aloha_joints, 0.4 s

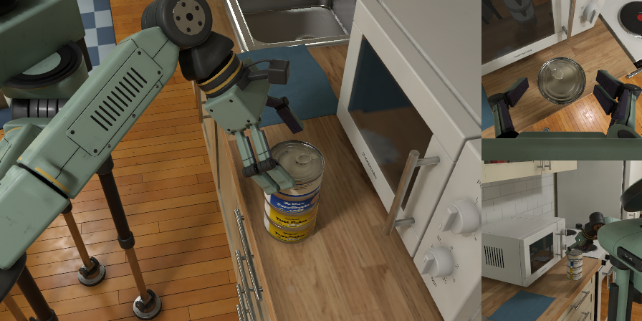R joints 58 100 -49 136 -88 93 63, 617 96 158, 60 19 -78, 31 -95 0, 111. Torso joints 618. Camera 833 -360 664, -38 58 -72, 84 55 0
[1.017, 1.746, -0.851, 2.375, -1.530, 1.624, 1.103, 0.92, 0.618]

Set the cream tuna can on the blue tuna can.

[1.049, 1.841, -0.604, 2.299, -1.301, 1.738, 1.094, 1.00, 0.618]
